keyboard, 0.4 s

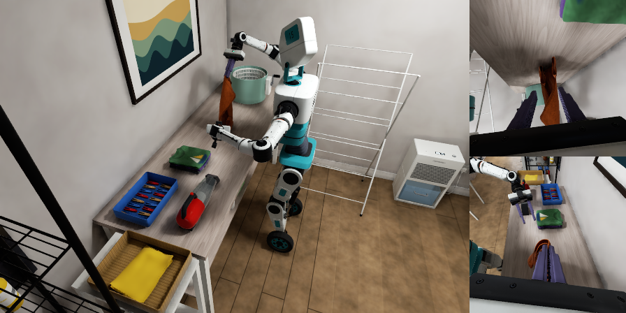R -54 703 1703, -34 73 -59, -83 5 55, 3. L -87 907 1419, 4 47 88, -100 -5 7, 52. Base. Camera 1111, 0 62 78, 100 0 0

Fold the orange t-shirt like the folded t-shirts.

R> d20 r37 s42 k2 q9 j3 x2 L> d2 f3 s4 i6 e1 l2 x2
